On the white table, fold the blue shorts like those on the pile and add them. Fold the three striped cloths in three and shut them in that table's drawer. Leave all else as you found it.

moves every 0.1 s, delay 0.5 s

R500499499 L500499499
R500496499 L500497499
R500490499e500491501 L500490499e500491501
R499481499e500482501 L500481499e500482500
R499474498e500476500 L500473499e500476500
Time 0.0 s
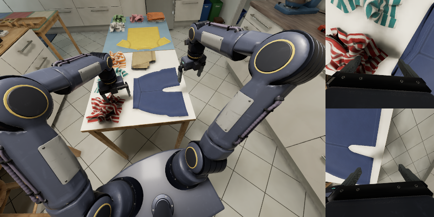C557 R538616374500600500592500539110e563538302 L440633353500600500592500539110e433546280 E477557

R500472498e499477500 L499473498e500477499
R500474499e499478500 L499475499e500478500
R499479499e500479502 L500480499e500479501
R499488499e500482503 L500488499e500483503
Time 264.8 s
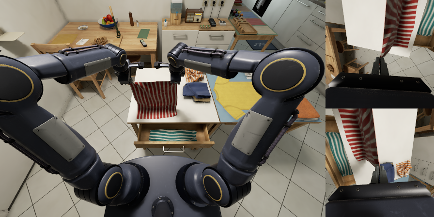C556 R517623378500593538500462593002e564542297 L456623378500593538500538407002e430539286 E500556

R500521522 L499521522
R501520520500500500500 L500520520
R501518518499500500500 L501518518500500500500
R501515516 L500515516
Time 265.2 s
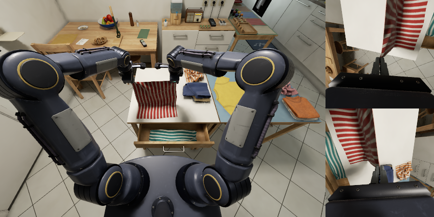C556 R517631388500593537500463593002e561548306 L456631388500593537500537407002e432544297 E500556

R500513513 L500513513499500500500
R500507507500500500500 L500507507
hold
hold
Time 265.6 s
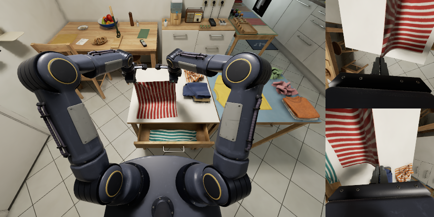C556 R517640397500594535500465594002e558555314 L456640396500593536500536407002e434551307 E500556

hold
hold
hold
hold
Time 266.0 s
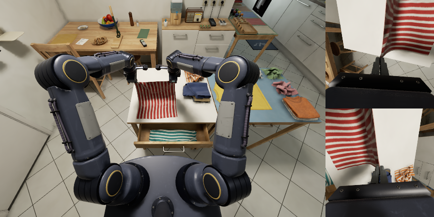C556 R517645402500594534500466594002e556561319 L456645401500594534500534406002e435556312 E500556

hold
hold
hold
hold
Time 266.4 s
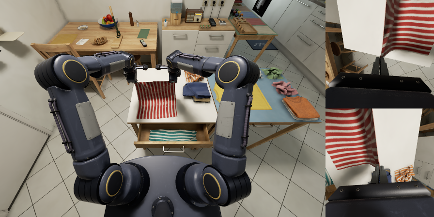C556 R517645402500594534500466594002e556561319 L456644401500594535500535406002e435556313 E500556

hold
R502505506 L502505506
R503511513501499500500 L503511512501500500500
R504518519502499500500 L504517518502500501500
R505519522 L504519520
R505519522502500500500 L505519520502500500500
R504518520502500500500 L504518518502500500500
R503517518503500500500 L503517516503499500500
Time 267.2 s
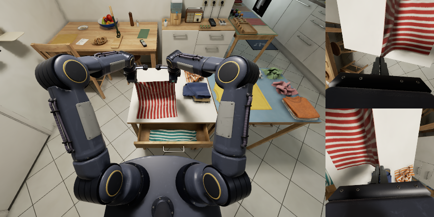C556 R517645403500594535500465594002e556562320 L456645402500594535500535406002e436557314 E500556

R503516516 L502516515
R503515515502500500500 L502514514502500500500
R502513514502500500500 L502513512502501500500
R502511511502500500500 L502511508502500500500
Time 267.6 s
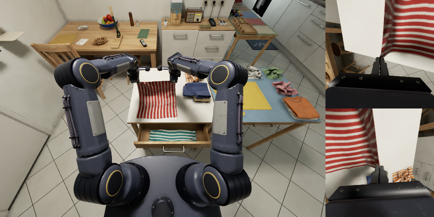C556 R519653411500593536499464593002e555570326 L458653410499593536500536407002e438564320 E500556

R501509507502500500500 L501510505502500500500
R501507501503500500500 L501507501503500500500
R501505496503500500500 L500505496503500500500
R500503491503500500500 L501502490503500500500
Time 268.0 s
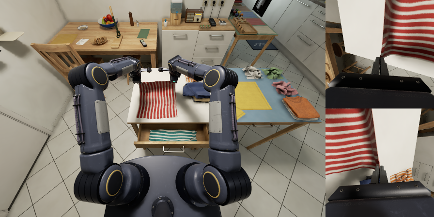C556 R520660418499592538499462592002e553577330 L459660417499592538501538408002e441571326 E500556

R501502487503500500500 L501502487503500500500
R501502484 L501502484
R500502483502500500500 L500503482502500500500
R500503483502500500500 L500503482502500500500
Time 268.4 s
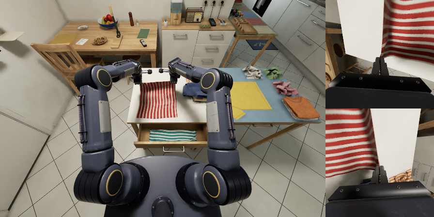C556 R520664422500591541499459591002e552581332 L459665420499591541500541409002e442575328 E500556

R500504483503500500500 L500504482503500500500
R501506482 L500506482
R500508481502500500500 L500508481502500500500
R501510481502500500500 L500510480
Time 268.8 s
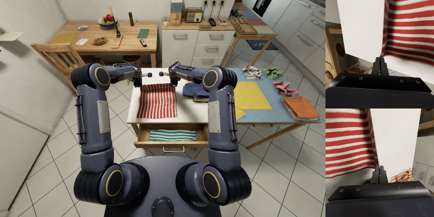C556 R520666418499590544499456590002e553577330 L460666415500590544500544410002e442571325 E500556

R500512481 L500512480502500500500
R501513482502500499500 L500512481
R500513484 L501512484502500501500
R500512487501500500500 L500513487
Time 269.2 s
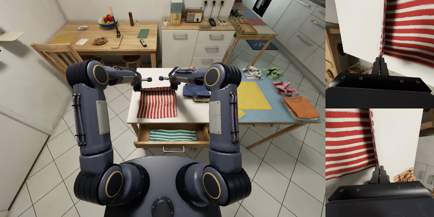C556 R520668411499588547499453588002e552571327 L459668408500588547500547412002e443566322 E500556

R500513489 L501513489
R500513492 L500513492
R500513493 L500513492
R500512493 L500513493
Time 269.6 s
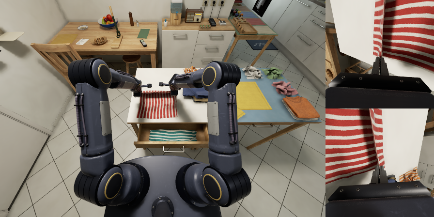C556 R520673404500587549499451587002e548568325 L459673401500587549500549413002e448563321 E500556

R500512493 L500511493
R501510494 L500510494
R501508496 L500508495
R500505497 L500504497
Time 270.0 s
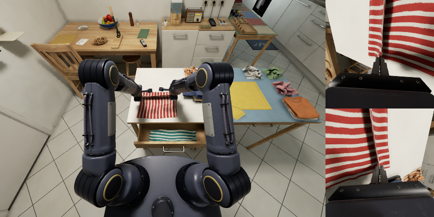C556 R520679400500587550499450587002e542568324 L460678397499587550500550413002e454564322 E500556

hold
R500499499
hold
hold
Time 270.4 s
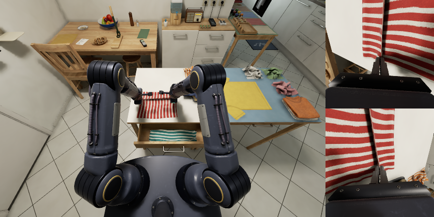C556 R520684397500587550499450587002e538570324 L460684394499587550500550413002e459566323 E500556

R500499496 L500500497500500499500
R500499493501500500510 L500501495500500499510
R500499493501500500506 L500500494500500499506
R501499494500500500510 L500499495500500500510
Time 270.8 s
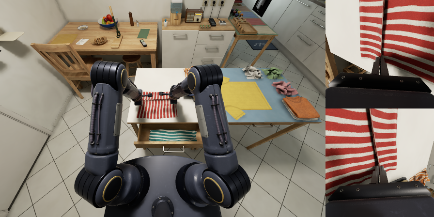C556 R520685397500587550499450587002e536570324 L460685394499587550500550413002e460567323 E500556

R501499496 L500498496
R500498496500500500506 L501498497500500500506
R500498497 L501497497
R500497497500500500506 L500497497500500500506
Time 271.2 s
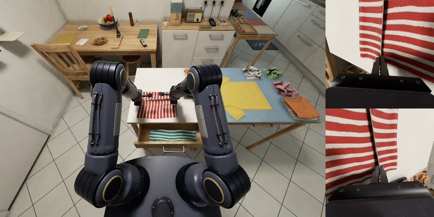C556 R520685396499587550499450587002e534570324 L459685393500587550501550413002e459567323 E500556

R500497497 L500496497
R500496495e502498499 L500496496
R500495493499500500500e508496500 L500495493499500500500
R500493492498500500504e515495500 L500494491498500500504
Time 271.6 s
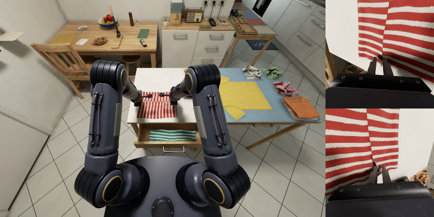C556 R520685394500587550499450587018e533569323 L460685391500587550501550413018e460566323 E500556

R501492490497500500500e518494500 L500492489497500500500
R501491487497500500500e517493498 L501491488497500500500
R501490486497500500500 L500490486497500500500
R501492485496500500503 L501491485496500500504
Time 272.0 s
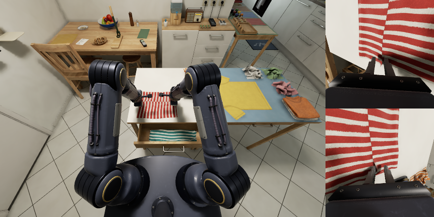C556 R520684393500587550499450587024e533567322 L460684390500587550501550413024e460565322 E500556

R501494484494500500500 L500494484494500500500
R501496481492500500500 L500496483492500500500
R502497480491500500500 L499497481491500500500
R502497479490500500504 L500497479490500500503
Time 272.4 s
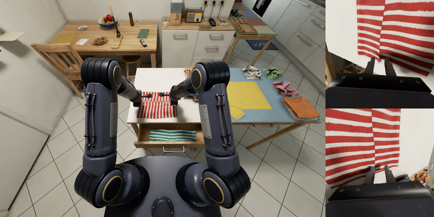C556 R521681390500588547499453588028e539564321 L459681387500589546501546411028e456561320 E500556

R502497477490500500500 L500497478490500500500
R502498477490500500500 L500498478490500500500
R502499477490500500500 L500498478490500500500
R501500479490500500500 L500499479490500500500
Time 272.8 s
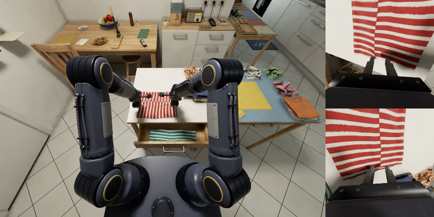C556 R521678383500592540499460592031e546562320 L460679381500592539501539408032e450558317 E500556

R502502480491501500500 L500502480491500500500
R502504481492501500500 L500505481492500500500
R502508481493500500500 L500508482493500500500
R502511481493500500500 L499510483493500500500
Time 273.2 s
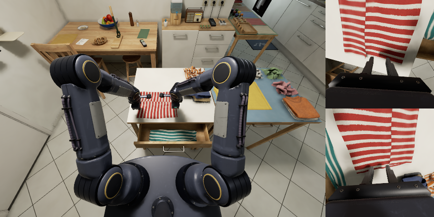C556 R522677375500596527499473596035e554561320 L459678372500596526501526404035e442557315 E500556

R502511483493500500500 L500511484493500500500
R501509485494500500500 L500509486494500500500
R500505491496500500500 L500505491496500500500
hold
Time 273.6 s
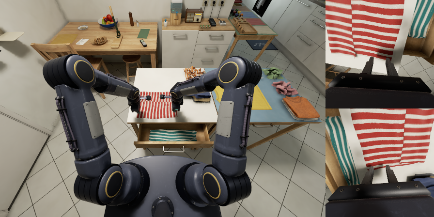C556 R522678367500599514500486599035e558562320 L459679364500599514501514401035e439557315 E500556

hold
hold
hold
hold
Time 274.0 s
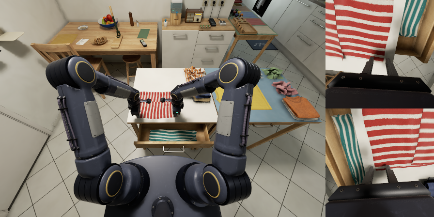C556 R523683360500600505500495600035e560564322 L459683358500600504501504400035e438559317 E500556

L500500500
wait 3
R501502498 L500501499
R501505498 L499504499
R501508497 L499507499
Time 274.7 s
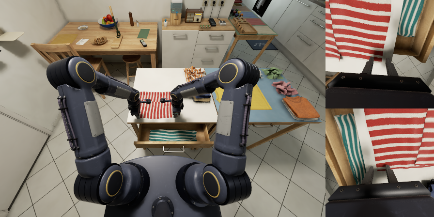C556 R523683359500600503500497600035e560565322 L459683357500600502501502400035e437560317 E500556

R500508497500499500497 L499508498500500500497
R500508497500499500497 L500507498500500500497
R500506498 L500506498
R500503499500500501497
R500501499
